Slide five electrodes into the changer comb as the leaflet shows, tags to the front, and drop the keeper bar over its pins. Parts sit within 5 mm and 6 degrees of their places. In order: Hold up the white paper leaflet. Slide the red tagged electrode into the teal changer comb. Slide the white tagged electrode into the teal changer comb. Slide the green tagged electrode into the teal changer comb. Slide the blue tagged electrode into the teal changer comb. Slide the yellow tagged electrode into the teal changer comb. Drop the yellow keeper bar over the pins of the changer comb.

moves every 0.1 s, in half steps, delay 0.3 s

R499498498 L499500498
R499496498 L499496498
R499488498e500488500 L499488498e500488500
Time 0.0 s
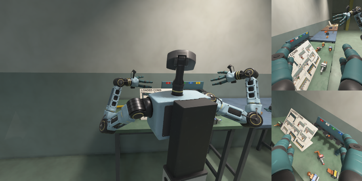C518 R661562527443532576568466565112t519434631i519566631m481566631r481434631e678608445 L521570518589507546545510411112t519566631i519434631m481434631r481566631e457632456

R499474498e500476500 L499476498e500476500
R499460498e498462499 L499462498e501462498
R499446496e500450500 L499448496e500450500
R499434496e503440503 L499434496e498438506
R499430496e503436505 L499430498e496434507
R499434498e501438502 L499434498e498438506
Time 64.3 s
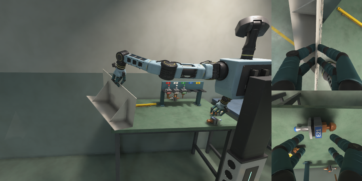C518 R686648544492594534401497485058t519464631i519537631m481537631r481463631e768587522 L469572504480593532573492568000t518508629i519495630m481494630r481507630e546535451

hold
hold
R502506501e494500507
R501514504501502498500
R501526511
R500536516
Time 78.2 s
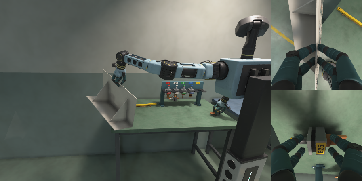C518 R715662588491595530404499473058t518463631i519537631m481537631r481463632e775572532 L469572504480593532573492568000t519508629i519495630m481494630r481507630e546535450

hold
Rt500505500i500495500
Rt500505500i500499500m500495500r500505500
Rt500506500m500495500r500505500
R504500499m500495500r500506500
Rt500506500m500495500r500506500
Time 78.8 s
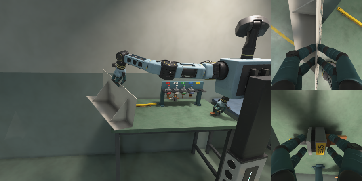C518 R715662587491595530404499473051t518468631i519535631m481533631r481467632e775572532 L469572504480593532573492568000t519508629i519495630m481494630r481507630e546535450

Rt500500499m500494500r500506500
Rt500502499m500498499r500502499
Rt500514496i500478496m500479494r500520494
Rt500526490i500460486m500462483r500537482
Rt500534484i500448474m500452471r500548470
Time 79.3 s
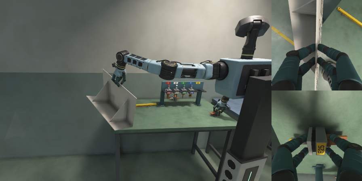C518 R715662588491595530404499473047t518473631i519536631m481528632r481473632e775572532 L469572504480593532573492568000t519508629i519495630m481494630r481507630e546535450

R502496499i500457477m500451470r500546471
R501488498t500528487i500460480m500454473r500543475
R501472498t500523491i500467487m500461481r500536482
R501452498t500526489i500463483m500457477r500540478
R502430501504498499500t500529487i500459479m500453472r500544474
R504406499509492496500t500530486i500457477m500451470r500545472
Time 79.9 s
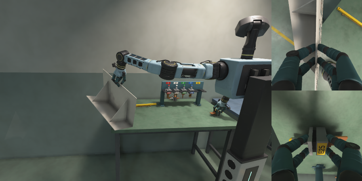C518 R715662588491595529404499473035t519477630i519528631m481527631r481476631e775572532 L469572504480593532573492568000t519508629i519495630m481494630r481507630e546535450

R503402503521480491500
R500406508537466485500
R494422513549454478500
R490434514557448472500
R484444514562446471500
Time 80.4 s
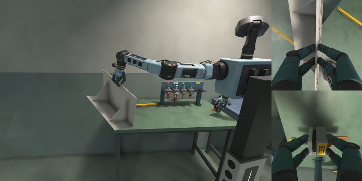C518 R715650588492594533405502469035t519477630i519528631m481527631r481476631e779566531 L469572504480593532573492568000t519508629i519495630m481494630r481507630e546535450

R476452512562446469500
R469458514565448468500
R463464515565450468500
R458470518565450466500
R451474520565452466500
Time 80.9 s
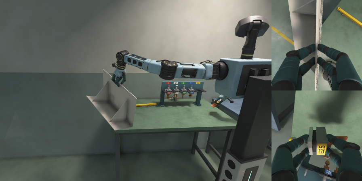C518 R713637592491577563423534446035t519477630i519528631m481527631r481476631e782563529 L469572504480593532573492568000t519508629i519495630m481494630r481507630e546535450

R448476523568456465500m500452471
R444480524570458463500 Lt499486494i501529479r501470479
R443482528571460461500
R442486530569464459500
R443486534567468460500e448542523
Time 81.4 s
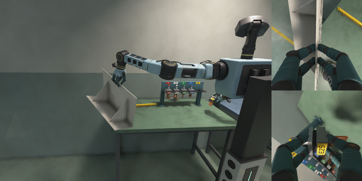C518 R704631597480547586454573449035t519477630i519528631m481527631r481476631e779569528 L469572504480593532573492568000t519508629i519495630m481494630r481507630e546535450

R449488536562472461500e447536527
R459490536551478466500e453526527
R474490534538486473500e463518523
R487492525524492482500
hold
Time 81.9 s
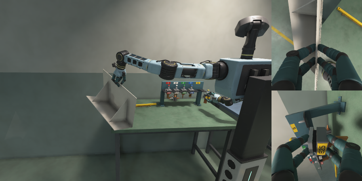C518 R692628605465512593487598483035t519477630i519529631m481528631r481477631e770578531 L469572504480593532573492568000t518508630i519495630m481494630r481507630e546535450

R501492504
Rt500528487i500456476
R502494499
hold
hold
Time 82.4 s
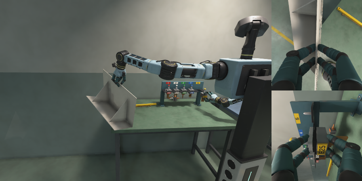C518 R688628610460501592501600499035t519478630i519529631m481528631r481477631e766580534 L469572504480593532573492568000t518508630i519495630m481494630r481507630e546535450

R503492503
R504490507504500501500
R504486518504498499500
R503486528
R501486534502498499500
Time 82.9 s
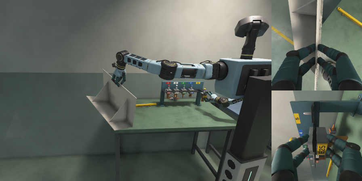C518 R687628610460502592501600499035t519477630i519529631m481528631r481477631e766580534 L469572504480593532573492568000t518508630i519495630m481494630r481507630e546535450

R499488533
R500490531
R501492527 Lt501485492i500528479
R501492525
R501494521
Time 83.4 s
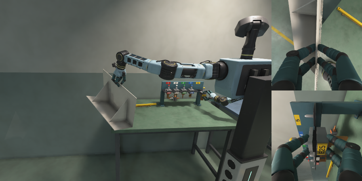C518 R687626616459501591502600500035t519477630i519529631m481528631r481477631e764580536 L469572504480593532573492568000t518508630i519495630m481494630r481507630e546535450

R502494515
R501494511
hold
hold
hold
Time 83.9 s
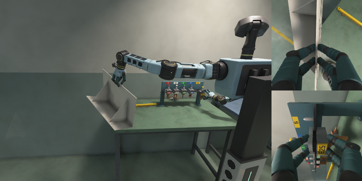C518 R686626621459501591502600500035t519477630i519529631m481528631r481477631e762580538 L469572504480593532573492568000t519508630i519495630m481494630r481507630e546535450

hold
R506494502
R504494509t500528488m500451470r500544473
R504494524
R502494540
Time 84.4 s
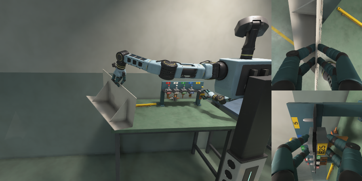C518 R686626622459501591502600500035t519477630i519529631m481528631r481477631e762580538 L469572504481593532573492568000t519508630i519495630m481494630r481507630e546535450

R500494554
R500494560
R501494558
R501494548
R503494536
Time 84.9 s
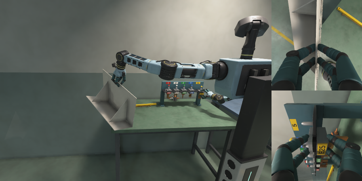C518 R686626628459501591502600500035t519477630i519529631m481528631r481477631e759581540 L469572504481593532573492568000t519508630i519495630m481494630r481507630e546535450

R504496524
R504496516
R506496510
hold
R506496502
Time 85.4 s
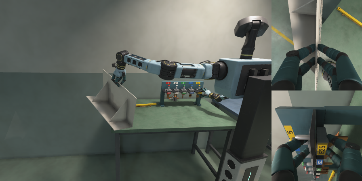C518 R685626638459501591502600500035t519477630i519529631m481528631r481477631e753581543 L469572504481593532573492568000t519508630i519495630m481494630r481507630e546535450

hold
hold
R506500500t500521492i500464484m500460480r500535482
R507500498t500507498i500487497m500485496r500513496
R505500495t500499500i500501500m500501500r500499500
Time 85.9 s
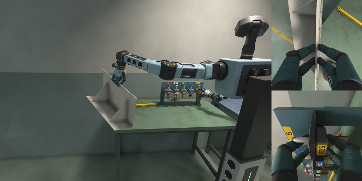C518 R685626639459501591502600500035t519477630i519528631m481528631r481477631e751581544 L469572504481593532573492568000t519508630i519495630m481494630r481507630e546535450

Rt500497500i500503500m500503500r500497500
R506502493t500495500i500504500m500504500r500495500
R506502491t500487501i500510500m500509500r500487500
R504502486i500510500m500509500
R503500480t500492501i500504500m500505500r500492500
R505500458i500499500m500501500
R508498432
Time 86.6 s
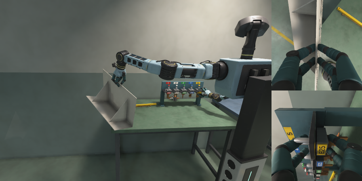C518 R685626638459500591502600501046t519471630i519534631m481533631r481471631e752581544 L469572504480593532573492568000t519508630i519495630m481494630r481507630e546535450

R507496405497498503500e554494471
R501488388494498509500m500499500e558488468
R480468385485496519500
R454448386478494527500
R431430394470492533500
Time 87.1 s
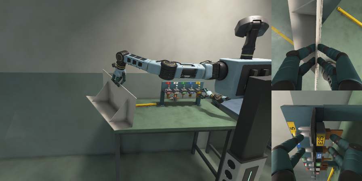C518 R686626629459501591502600500058t519463631i519537631m481538631r481463631e758581540 L469572504481593532573492568000t519508630i519495630m481494630r481507630e546535450

R420420399467492537500
R414416406463492536500
R409416409462490533500
R409422415457490528500
R411430424456488523500e471498529
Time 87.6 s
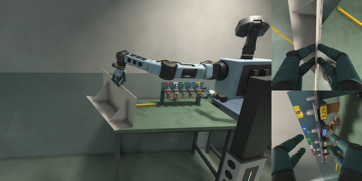C518 R677617607456508589485598484058t519463631i519537631m481537631r481463631e766578536 L469572504481593532573492568000t519508630i519495630m481494630r481507630e546535450

R426448438455490513500
R440466455460490503500
R462484471468492495500
R478494484479494494500
hold
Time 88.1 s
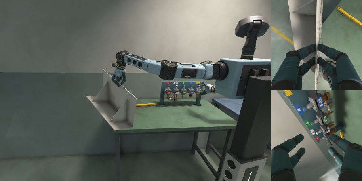C518 R659603591448524582470585456058t519463631i519537631m481537631r481463631e763578539 L469572504480593532573492568000t519508630i519495630m481494630r481507630e546535450

R499498496494498498500
hold
hold
hold
hold
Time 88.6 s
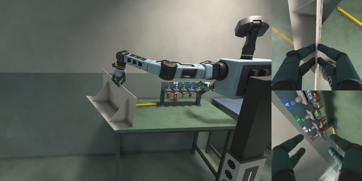C518 R653601588446538575474578443058t519463631i519537631m481537631r481463631e760577543 L469572504480593532573492568000t519508630i519495630m481494630r481507630e546535450

B502502501
B506506505
R502500499 B513512511
B520520518
B526527523
B532533528
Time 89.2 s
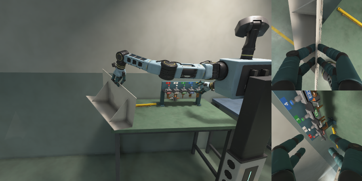C518 R652601588446538575474577442058t519463631i519537631m481537631r481463631e758577544 L468572503480593532572492568000t519508630i519495630m481494630r481507630e545535451

B537538533
B542543537
B545547540
B548550543
B549552544
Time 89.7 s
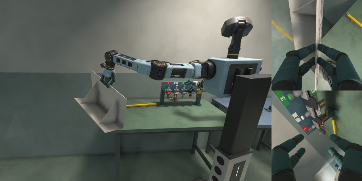C518 R623601595439538570480577440058t519463631i519537631m481537631r481463631e733577561 L447572495478593530566492575000t519508630i519495630m481494630r481507630e529536449

B550553545
B550553545
B549551544
B547549542
Lt499485492i501528480m501525485r501471480 B544546539
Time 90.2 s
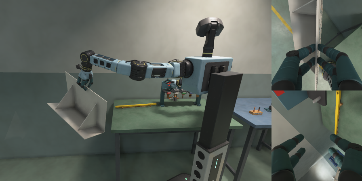C518 R572602602430538560489577437058t519463631i519537631m481537631r481463631e686577584 L413572476473593526554492584000t519508630i519495630m481494630r481507630e501535443

B540542536
B536537532
B531531527
B525525522
B518518516
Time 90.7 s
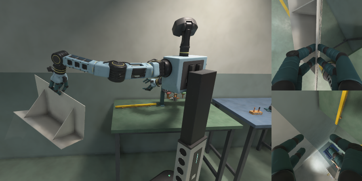C518 R522602600422538549499577437058t519463631i519537631m481537631r481463631e638577600 L383572453470593522541492591000t518508630i519495630m481494630r481507630e476535432

B511511510
hold
hold
hold
hold
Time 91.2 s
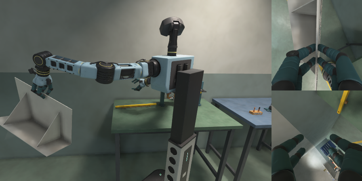C518 R497602597418539543503577437058t519463631i519537631m481537631r481463631e614577605 L370573439468593520534492594000t518508630i519495630m481494630r481507630e465535426

hold
hold
hold
hold
hold
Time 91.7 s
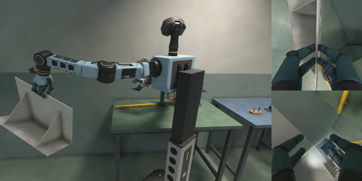C518 R498601597418538543503577437058t519463631i519537631m481537631r481463631e613577605 L371572439468593520534492594000t518508630i519495630m481494630r481507630e464535426

R504504501497500495500t500505500i500495500m500495500r500505500
R499512502492500485500
R497536512484502469500t500505500i500495500m500495500r500505500
R501562527476504452500t500505500i500495500m500495500r500505500
R512592549471508438500t500504499i500494499m500493499r500506499
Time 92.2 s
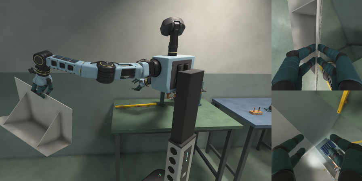C518 R498602597418539543503577436056t519464631i519537631m481537631r481464631e613577605 L371572439468593520534492594000t518508630i519495630m481494630r481507630e464535426

R521612566469512431500t500514497i500479495m500479495r500521495
R531624577467518433500t500505499i500493499m500493499r500507499
R536628582465524437500t500498501i500502501m500503501r500497501
R538628581464530441500m500509502
R540626579468532444500
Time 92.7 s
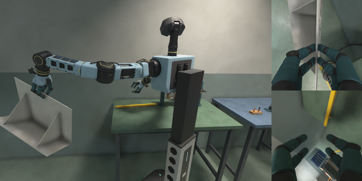C518 R498616603437568538523563426037t519473630i519527630m481526631r481474630e606574607 L370572439468593520534492594000t518508630i519495630m481494630r481507630e464535426

R537614568474532451500
R532600556480528459500
R525574538488522470500i500501500
R518550524496516478500
R511526511
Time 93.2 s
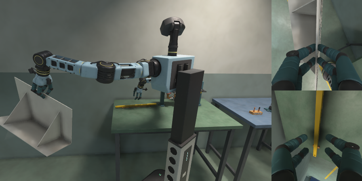C518 R505642619477594527527533410040t519471631i519528631m481528631r481472631e593575606 L371572439468593520534492594000t518508630i519495630m481494630r481507630e464535426

hold
hold
R504500499500500500500
hold
hold
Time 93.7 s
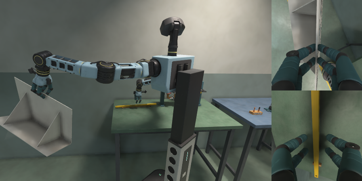C518 R509653624494597524521524405041t519471631i519529631m481528631r481471631e585576602 L371572439468593520534492594000t518508630i519495630m481494630r481507630e464535426

R499506502
R495514503
R492526508 Lt501484491
R491538510500502500500
R492546512
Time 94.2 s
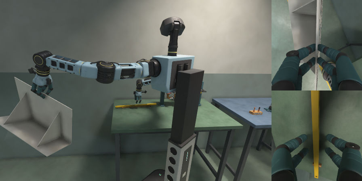C518 R509653624495597524521524405041t519471631i519529631m481528631r481471631e585576602 L371572439468593520534492594000t518508630i519495630m481494630r481507630e464535426

R495550511
R499546512
R500540508
R502528507
R503520505
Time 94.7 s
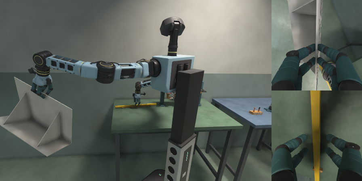C518 R506661626495597523521524405041t519471631i519529631m481528631r481471631e579578598 L371572439468593520534492594000t519507629i519495630m481494630r481507630e464535426

hold
hold
hold
hold
hold
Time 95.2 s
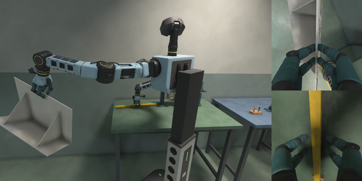C518 R506667628495597523521524405041t519471631i519529631m481528631r481471631e575580594 L371572439468593520534492594000t519507629i519495630m481494630r481507630e464535426

hold
hold
R504498499
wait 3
Rt500505500i500495500m500495500r500505500
hold
Rt500505500m500495500r500505500
Rt500505500i500495500m500495500r500505500
Rt500505500i500495500m500495500r500505500
Rt500505500m500495500r500505500
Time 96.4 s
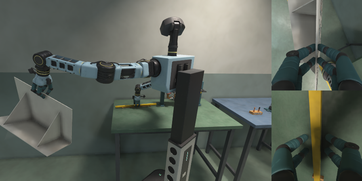C518 R506667628495597524521524405035t519474631i519526631m481526631r481474631e575580594 L371572439468593520534492594000t519507629i519495630m481494630r481507630e464535426

Rt500505500i500495500m500495500r500505500
Rt500505500i500495500m500495500r500505500
Rt500501500m500495500r500505500
Ri500495500m500495500r500505500
Rt500502499i500499499m500498499r500502499
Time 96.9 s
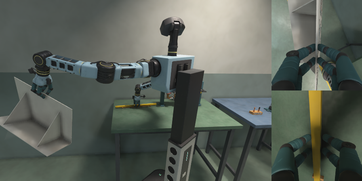C518 R506667628495597524521524405023t519481631i519520631m481519631r481480631e575580594 L371572439468593520534492594000t519507629i519495630m481494630r481507630e464535426

Rt500515494i500482492m500481491r500519491
Rt500527487i500466480m500465479r500536479
Rt500533480i500457468m500457467r500544467
R504494499t500531482i500458469r500542469
R504490499t500529482m500457467
R504480499t500529483i500458468
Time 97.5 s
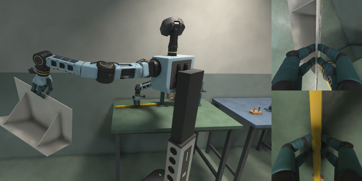C518 R506667628495597524521524405015t519485630i519515630m481515631r481485630e575580594 L371572439468593520534492594000t519507629i519495630m481494630r481507630e464535426

R502466499
R504450499
R502438499
R504426501
R504418501
